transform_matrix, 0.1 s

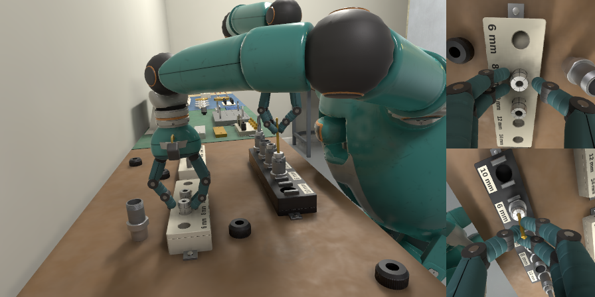R 316 96 1023, 8 2 -100, 95 -30 7, 0, tips 0 -5 145, 12 8 146, -12 1 145. L 538 232 927, -1 1 -100, 100 -3 -1, 28, tips 0 23 146, 12 -22 147, -12 -22 147. Base. Camera 487 778 1175, -6 -96 -27, -99 8 -7
right matrix: 0.302 0.950 0.080 0.316 0.953 -0.304 0.015 0.096 0.039 0.071 -0.997 1.023; gripper: 0.000; thumb: 0.000 -0.005 0.145; index: 0.012 0.008 0.146; middle: -0.012 0.001 0.145
left matrix: 0.031 0.999 -0.010 0.538 1.000 -0.031 0.006 0.232 0.006 -0.010 -1.000 0.927; gripper: 0.028; thumb: 0.000 0.023 0.146; index: 0.012 -0.022 0.147; middle: -0.012 -0.022 0.147
base: 0.000 0.000 0.000

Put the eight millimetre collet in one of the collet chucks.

right matrix: 0.302 0.950 0.079 0.316 0.953 -0.304 0.015 0.096 0.039 0.071 -0.997 1.019; thumb: 0.000 0.006 0.139; index: 0.012 -0.006 0.140; middle: -0.012 -0.005 0.142
left matrix: 0.031 0.999 -0.009 0.538 1.000 -0.031 0.006 0.232 0.005 -0.009 -1.000 0.926; gripper: 0.018; thumb: 0.000 0.018 0.146; index: 0.012 -0.018 0.147; middle: -0.012 -0.016 0.147
